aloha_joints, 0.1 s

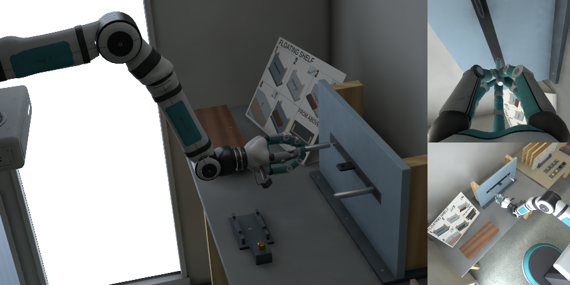R joints -3 77 84 2 -69 -109, 838 32 173, 100 2 -3, -3 95 -31, 9, tips 0 -12 145, 13 -5 146, 8 12 145, -7 10 145, -10 -3 145. Torso joints 899. Base. Camera 401 -1422 1002, 13 88 -46, 98 -19 -9
[-0.050, 1.337, 1.460, 0.035, -1.198, -1.901, 0.06, 0.000, -0.012, 0.145, 0.013, -0.005, 0.146, 0.008, 0.012, 0.145, -0.007, 0.010, 0.145, -0.010, -0.003, 0.145, 0.899, 0.000, 0.000, 0.000]

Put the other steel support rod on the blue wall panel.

[-0.050, 1.337, 1.446, 0.035, -1.177, -1.895, 0.07, 0.000, 0.007, 0.132, -0.016, 0.007, 0.122, -0.009, -0.012, 0.124, 0.011, -0.014, 0.122, 0.015, 0.005, 0.125, 0.899, 0.000, 0.000, 0.000]
